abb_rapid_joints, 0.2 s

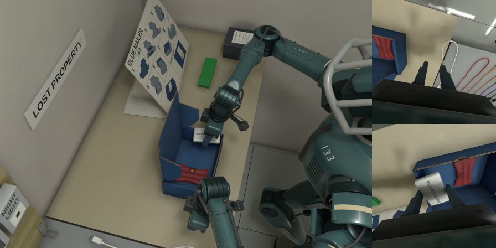R joints 88 32 -86 112 -104 91 -102, 446 -88 110, 23 -1 -97, -1 100 -1, 58. L joints 103 59 -98 124 87 -84 64, 416 225 138, 21 0 -98, 0 100 0, 30. Torso joints 330. Base. Camera 332 637 1150, 15 -58 -80, -97 -25 0
T_ROB_R: MoveAbsJ [87.6,32.2,-85.8,111.7,-104.2,91.4,-101.7], vmax, fine, tool0;
T_ROB_R: g_MoveTo 57.5;
T_ROB_L: MoveAbsJ [103.2,59.3,-97.7,123.5,86.6,-84.0,64.5], vmax, fine, tool0;
T_ROB_L: g_MoveTo 30.0;
Set_torso [329.9];
Set_base [0.0,0.0,0.0];

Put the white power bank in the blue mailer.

T_ROB_R: MoveAbsJ [87.6,27.3,-86.0,106.0,-105.1,90.8,-102.1], vmax, fine, tool0;
T_ROB_R: g_MoveTo 52.8;
T_ROB_L: MoveAbsJ [103.3,59.2,-97.7,123.6,86.7,-84.0,64.6], vmax, fine, tool0;
